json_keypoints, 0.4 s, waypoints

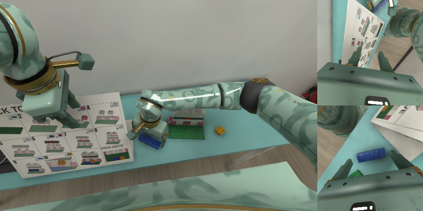R 326 -4 53, -14 10 -99, 57 82 0, 110. L 323 171 304, 1 0 -100, -99 -11 -1, 48. Base. Head -9 57. Camera 116 -11 621, 53 -8 -84, -15 -99 0
{"right": {"points": [342.7, -15.5, 171.7, 288.5, -57.2, 53.6, 363.0, 49.3, 53.3]}, "left": {"points": [321.7, 171.1, 424.0, 289.1, 167.5, 303.6, 357.1, 175.0, 304.4]}, "base": [0.0, 0.0, 0.000], "head": [-0.150, 1.000]}

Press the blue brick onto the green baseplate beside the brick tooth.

{"right": {"points": [345.5, -16.5, 158.4, 293.2, -59.6, 40.0, 365.0, 48.6, 40.1]}, "left": {"points": [321.8, 169.7, 423.2, 289.0, 167.1, 302.8, 357.0, 174.6, 303.6]}, "base": [-0.2, 0.0, 0.001]}
